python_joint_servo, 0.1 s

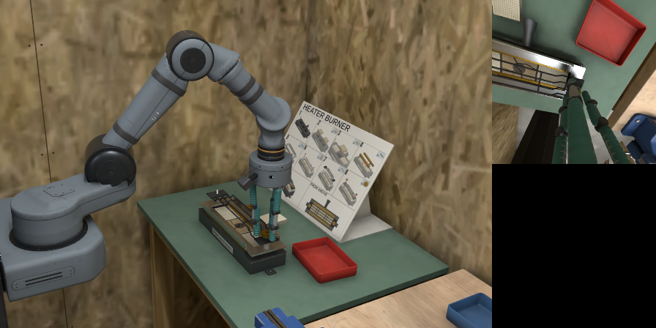R joints -18 34 30 106 -14 52 -89, 559 -46 106, 0 0 -100, 87 -49 0, 34. Torso joints 796. Base. Camera -110 -1090 826, 46 79 -40, 87 -49 3
arm.servo_j([-0.321, 0.585, 0.526, 1.842, -0.240, 0.900, -1.561])
arm.gripper.move(0.034)
torso.move(0.796)
base.move(0.000, 0.000, 0.000)

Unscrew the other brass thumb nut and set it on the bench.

arm.servo_j([-0.437, 0.738, 0.562, 1.780, -0.249, 0.931, -1.083])
torso.move(0.797)
